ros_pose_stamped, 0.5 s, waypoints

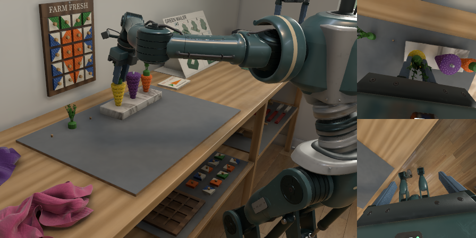R 395 -130 1143, 0 0 -100, 0 -100 0, 110. L 461 522 942, 22 15 -96, 53 -85 -1, 26. Base. Camera -727 862 1366, 82 -40 -42, -41 -91 6
right_pose: {position: {x: 0.3953, y: -0.1302, z: 1.1431}, orientation: {x: -1.000, y: 0.000, z: 0.000, w: 0.001}}
right_gripper: {position: 0.1100}
left_pose: {position: {x: 0.4612, y: 0.5223, z: 0.9424}, orientation: {x: -0.953, y: -0.273, z: -0.127, w: 0.041}}
left_gripper: {position: 0.0262}
base: {forward: 0.0000, left: 0.0000, turn_left: 0.000}

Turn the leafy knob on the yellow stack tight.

right_pose: {position: {x: 0.3956, y: -0.1302, z: 1.1430}, orientation: {x: -1.000, y: 0.000, z: 0.000, w: 0.000}}
left_pose: {position: {x: 0.4628, y: 0.5268, z: 0.9423}, orientation: {x: -0.953, y: 0.271, z: -0.133, w: -0.036}}
left_gripper: {position: 0.0001}
base: {forward: 0.0002, left: -0.0001, turn_left: 0.000}
